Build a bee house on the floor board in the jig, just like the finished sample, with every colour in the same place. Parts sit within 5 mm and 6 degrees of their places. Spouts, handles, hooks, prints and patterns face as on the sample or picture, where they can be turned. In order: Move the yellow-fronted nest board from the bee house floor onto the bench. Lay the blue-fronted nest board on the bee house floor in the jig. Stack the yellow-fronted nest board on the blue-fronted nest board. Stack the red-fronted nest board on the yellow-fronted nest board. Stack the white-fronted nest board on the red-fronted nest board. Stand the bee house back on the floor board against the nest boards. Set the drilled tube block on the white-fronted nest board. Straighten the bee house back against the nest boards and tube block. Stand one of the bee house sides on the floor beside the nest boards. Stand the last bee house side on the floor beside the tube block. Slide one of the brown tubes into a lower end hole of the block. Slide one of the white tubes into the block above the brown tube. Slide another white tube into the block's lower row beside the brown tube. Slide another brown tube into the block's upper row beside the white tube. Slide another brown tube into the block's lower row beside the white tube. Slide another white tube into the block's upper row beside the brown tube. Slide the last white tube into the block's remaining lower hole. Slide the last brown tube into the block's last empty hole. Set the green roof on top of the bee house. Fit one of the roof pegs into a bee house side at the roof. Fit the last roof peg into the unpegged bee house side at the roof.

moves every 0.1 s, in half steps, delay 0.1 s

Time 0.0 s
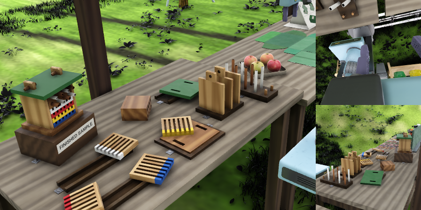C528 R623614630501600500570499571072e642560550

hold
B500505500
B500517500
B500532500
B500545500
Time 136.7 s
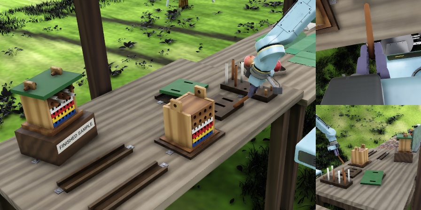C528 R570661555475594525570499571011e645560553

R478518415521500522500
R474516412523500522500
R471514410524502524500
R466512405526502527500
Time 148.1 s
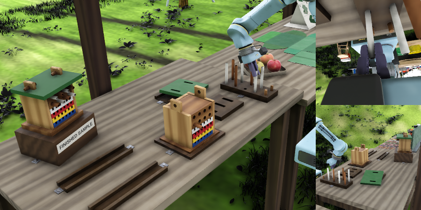C528 R590667614530590470571500571011e631574592

hold
R500494500
R500484500
R500464500
R499450496502500502500
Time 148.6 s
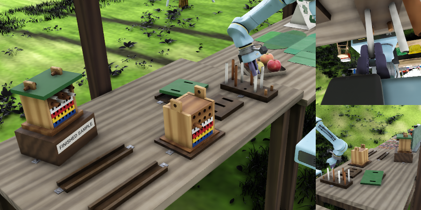C528 R590665614530590470571500571011e632574592

R494446475507500507500
R488452449512500512500
R481466424519500519500
R475482408523500522500
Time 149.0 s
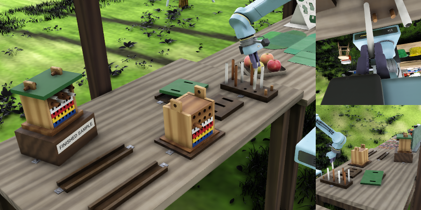C528 R588653606524594476571500571011e640566579

R472490402524500524500
R468492401526500525500
R469492399526500527500
R469494399526500527500
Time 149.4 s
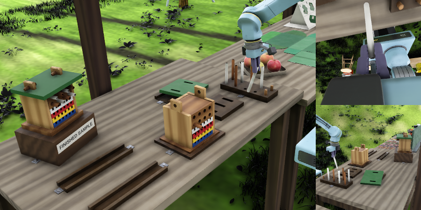C528 R583651588508599492571500571011e646561567

R469494399526500527500
R466494401524500526500
R467494399524500526500
R467496399526500525500
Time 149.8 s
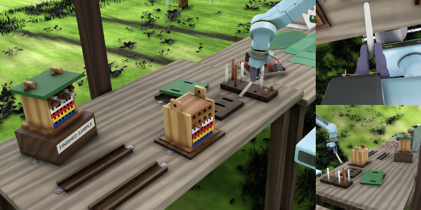C528 R575650565488599512570500571011e652559555

R466496401526502525500
R466498403524502526500
R464498401524500526500
R462500400526500527500
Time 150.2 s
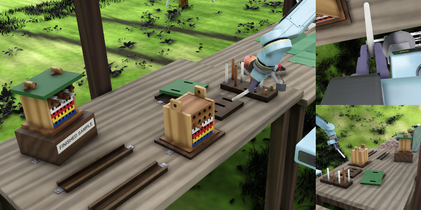C528 R568649543470590530570500571011e649559550

R460502402526500527500
R458504403526500527500
R455510405526500529500
R451518406526500529500
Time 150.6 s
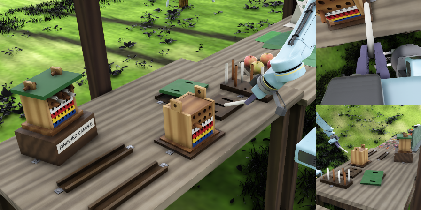C528 R559649522454575547570500571011e633564542

R448526414526500527500
R445532420526500527500
R449532441523500522500
R454528462517500517500
